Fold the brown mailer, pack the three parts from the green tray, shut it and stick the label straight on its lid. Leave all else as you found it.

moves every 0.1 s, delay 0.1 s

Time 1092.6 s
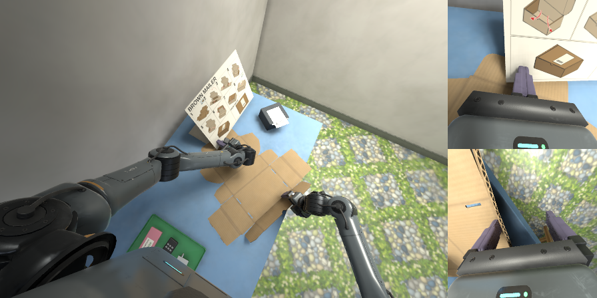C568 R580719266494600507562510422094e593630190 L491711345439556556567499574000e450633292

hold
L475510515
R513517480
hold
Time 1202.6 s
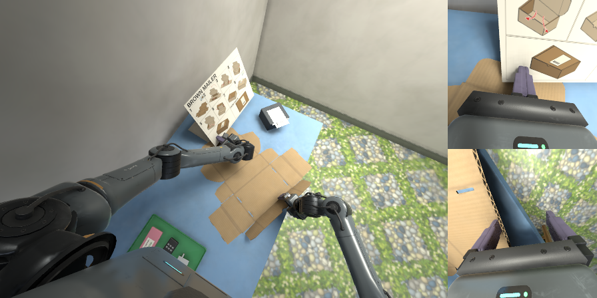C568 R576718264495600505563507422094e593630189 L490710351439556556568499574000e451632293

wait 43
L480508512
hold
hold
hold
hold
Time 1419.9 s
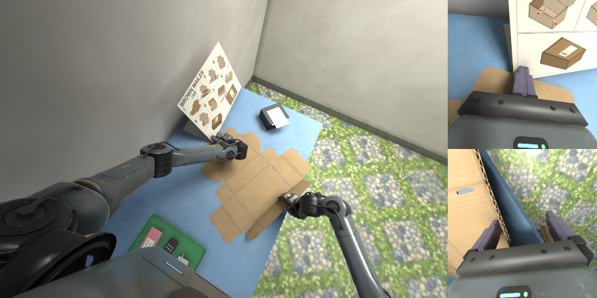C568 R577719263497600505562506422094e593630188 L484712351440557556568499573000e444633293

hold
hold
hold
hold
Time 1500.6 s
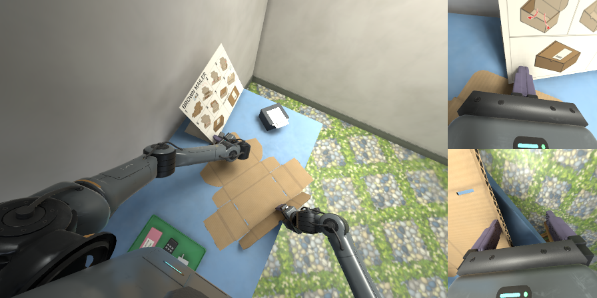C568 R571719250497600506554507416094e594630176 L487711352440556557568499573000e447633293

hold
hold
hold
hold
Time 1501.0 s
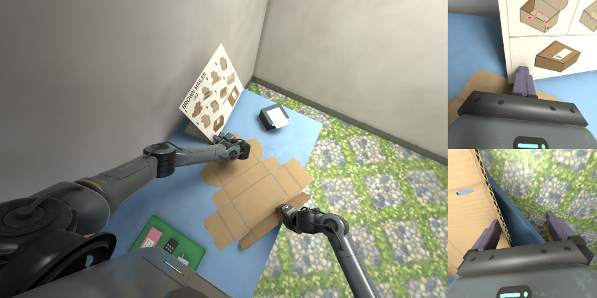C568 R571719250497600506554507416094e594630176 L487711352440556557568499573000e447633293

hold
hold
hold
hold
hold
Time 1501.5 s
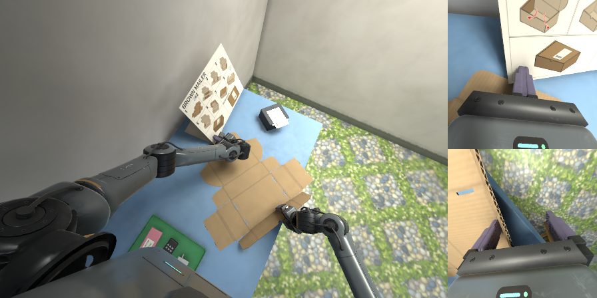C568 R571719250497600506554507416094e594630176 L487711352440556557568499573000e447633293

hold
hold
hold
hold
hold
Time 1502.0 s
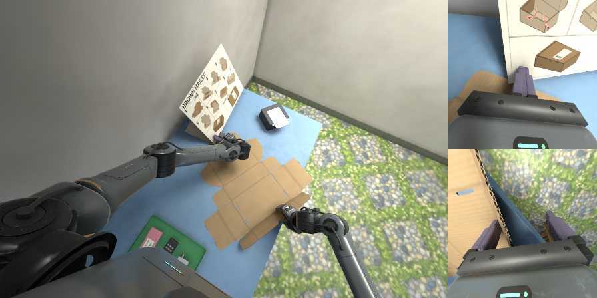C568 R571719250497600506554507416094e594630176 L487711352440556557568499573000e447633293

hold
hold
hold
hold
hold
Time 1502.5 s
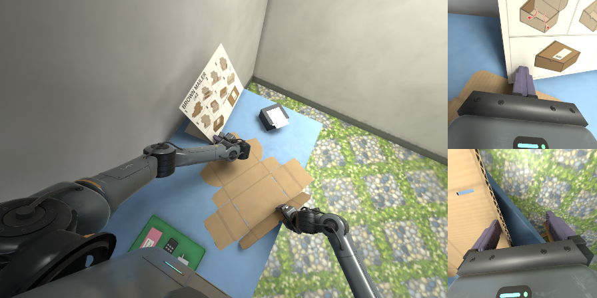C568 R571719250497600506554507416094e594630176 L487711352440556557568499573000e447633293

hold
hold
hold
hold
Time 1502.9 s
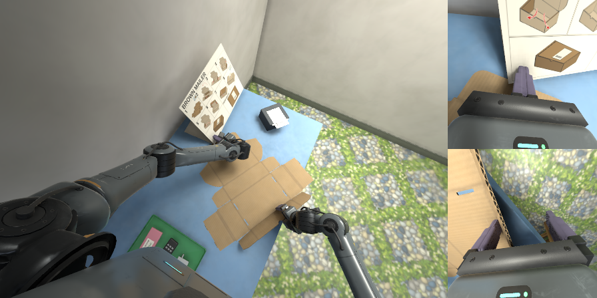C568 R571719250497600506554507416094e594630176 L487711352440556557568499573000e447633293

hold
hold
hold
hold
hold
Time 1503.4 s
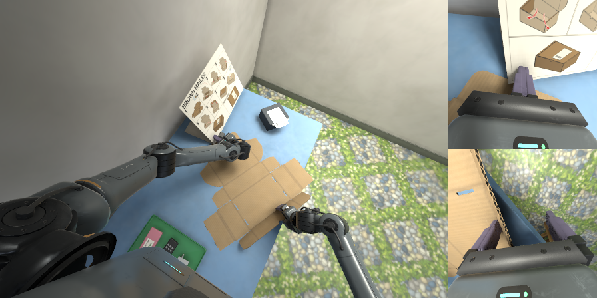C568 R571719250497600506554507416094e594630176 L487711352440556557568499573000e447633293

hold
hold
hold
hold
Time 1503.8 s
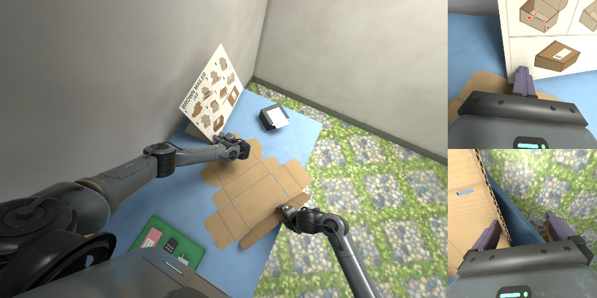C568 R571719250497600506554507416094e594630176 L487711352440556557568499573000e447633293

hold
hold
hold
hold
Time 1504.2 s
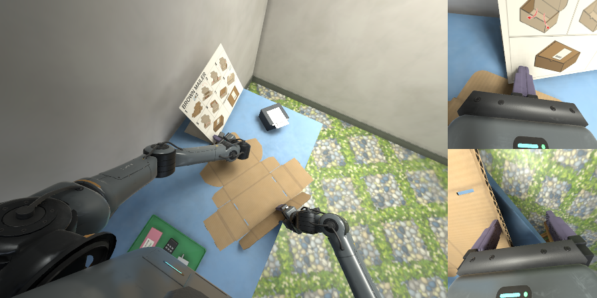C568 R571719250496600506554507416094e594630176 L487711352440556557568499573000e447633293

hold
hold
hold
L482508505
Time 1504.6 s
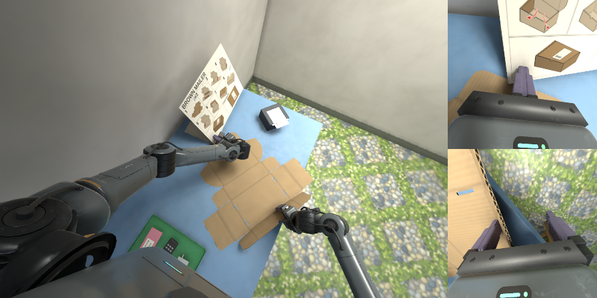C568 R571719250497600506554507416094e594630176 L487711352440556557568499573000e447633293

hold
hold
hold
L482508506
hold
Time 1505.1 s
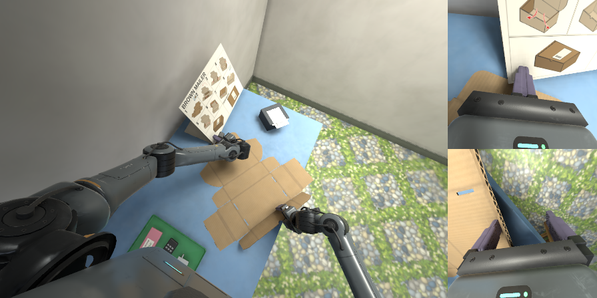C568 R571719250497600506554507416094e594630176 L487711352440556557568499573000e447633293

hold
L481508506
hold
L481508507
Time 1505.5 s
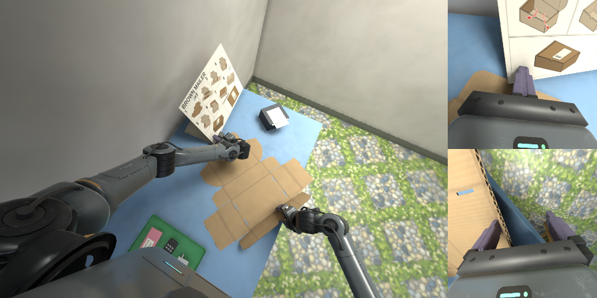C568 R571719250497600506554507416094e594630176 L487711352440557557568499573000e447633293

hold
hold
hold
hold
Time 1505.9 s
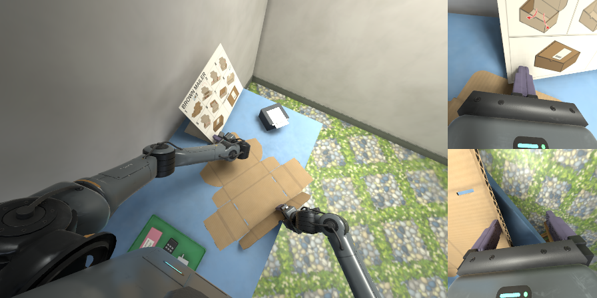C568 R571719250497600506554507416094e594630176 L487711352440557557568499573000e447633293

hold
hold
hold
hold
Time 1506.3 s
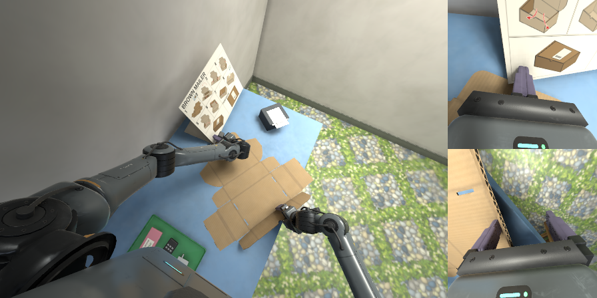C568 R571719250497600506554507416094e594630176 L487711352440557557568499573000e447633293

hold
hold
hold
hold
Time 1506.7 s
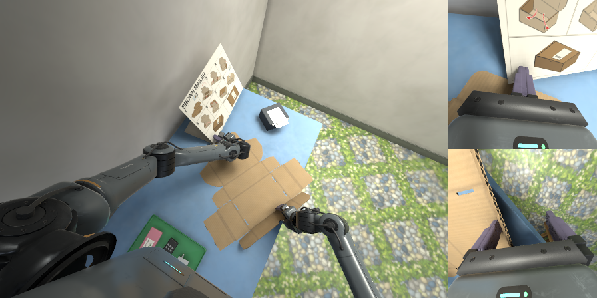C568 R571719250497600506554507416094e594630176 L487711352440557557568499573000e447633293

hold
hold
hold
hold
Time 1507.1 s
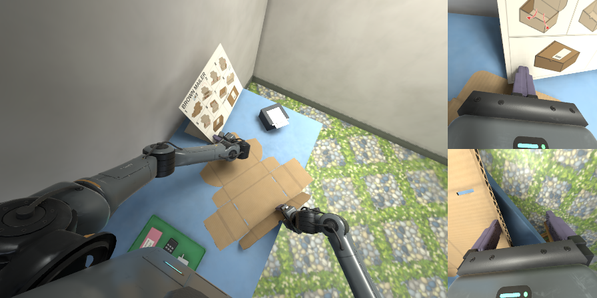C568 R571719250496600506554507416094e594630176 L487711352440557557568499573000e447633293

hold
hold
hold
hold
